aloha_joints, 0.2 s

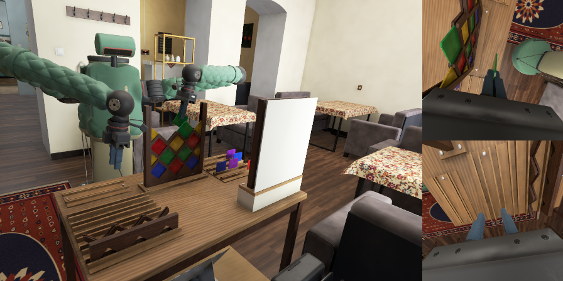R joints 116 30 -121 91 -72 79 134, 851 -145 187, 1 -12 -99, 99 15 -1, 36. L joints 120 59 -105 127 -68 78 164, 597 209 279, 3 -21 -98, -99 -15 0, 2. Torso joints 523. Base. Camera 1700 -283 554, -81 50 -31, 50 86 8
[2.098, 1.038, -1.827, 2.210, -1.185, 1.368, 2.856, 0.02, 2.029, 0.519, -2.103, 1.592, -1.253, 1.374, 2.347, 0.33, 0.523, 0.000, 0.000, 0.000]

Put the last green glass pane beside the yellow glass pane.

[2.084, 0.960, -1.808, 2.142, -1.162, 1.302, 2.870, 0.00, 1.962, 0.494, -2.093, 1.462, -1.253, 1.347, 2.259, 0.33, 0.523, 0.000, 0.000, 0.000]
